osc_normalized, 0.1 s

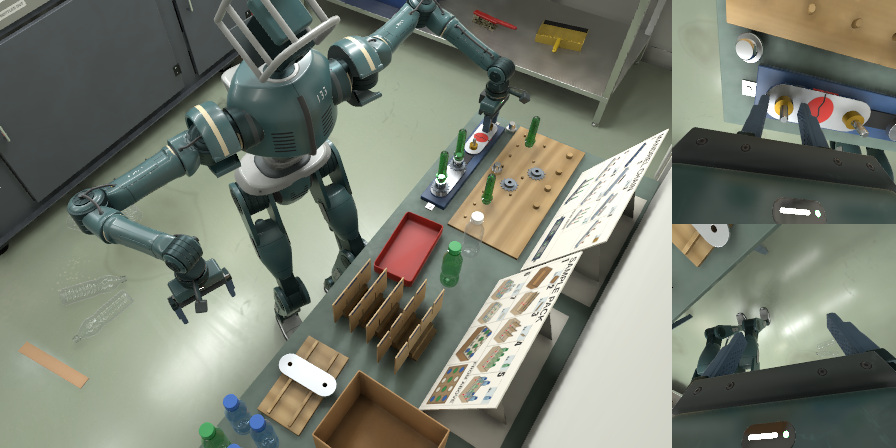R 356 -419 199, 0 0 -100, 0 -100 0, 110. L 198 612 47, -1 0 -100, 34 -94 0, 40. Base. Camera 1092 -471 1350, -52 29 -80, 55 83 -6

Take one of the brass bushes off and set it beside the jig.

[0.000, 0.000, 0.000, 0.000, 0.000, 0.000, -1.00, 0.000, 0.000, 0.000, 0.000, 0.000, 0.000, 0.27, 0.000, 0.000, 0.000]
